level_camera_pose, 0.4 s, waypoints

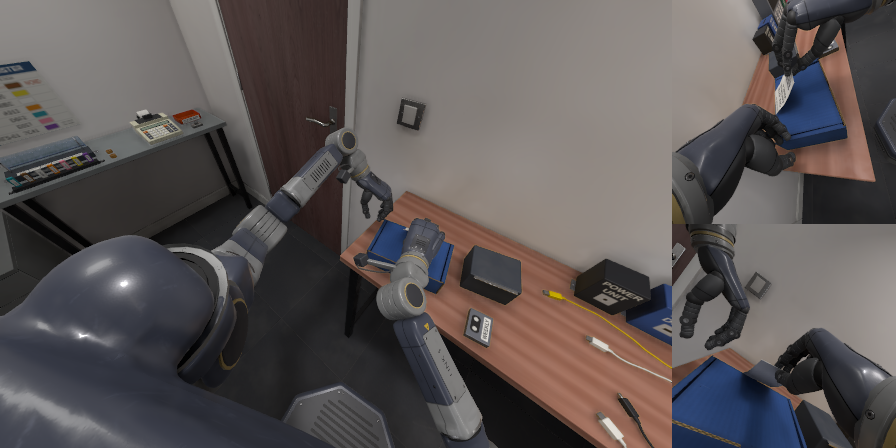R 216 455 383, 36 68 64, 32 -73 60, 0, tips 15 40 123, 22 51 125, 5 53 124, -13 51 121, -28 50 109. L 117 492 484, -2 99 -11, -97 1 23, 20, tips 15 -29 125, 21 -64 125, 4 -65 125, -12 -65 121, -27 -67 109. Base. Camera 600, 0 74 67, 100 0 0
R554614346536568564532427560000t500500500i500500500m500500500r500500500l500500500 L529623371498599489403501523020t500500500i500500500m500500500r500500500l500500500 B500500500

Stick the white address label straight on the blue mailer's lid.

R552621341534569564533428561000t500508498i499494498m500497498r501499500 L537624366498599489403501522020m500501500
